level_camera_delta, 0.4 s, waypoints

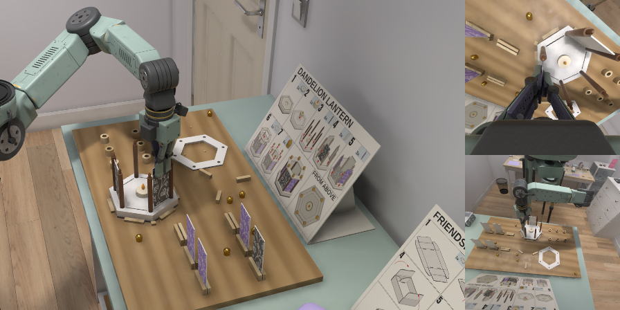R -125 896 1196, 0 100 0, -78 0 63, 1. Base. Camera 1054, 3 58 81, 100 -5 0

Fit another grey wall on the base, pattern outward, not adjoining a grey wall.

R500504500500500500499
